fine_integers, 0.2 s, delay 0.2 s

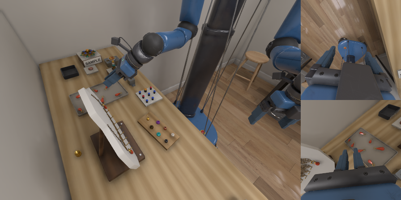R 369 -496 145, 24 -73 -64, -97 -20 -13, 19. L 450 97 122, 0 0 -100, 0 -100 0, 94. Base. Camera 773 -291 509, -67 -6 -74, -13 99 4
36908,-49617,14477,18904,-16455,10077,1938,45033,9668,12170,31410,0,6,9400,0,0,0

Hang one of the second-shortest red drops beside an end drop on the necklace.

32427,-56283,10962,18316,-23001,3334,1938,45097,9628,12139,31417,0,-3,9400,9,5,0
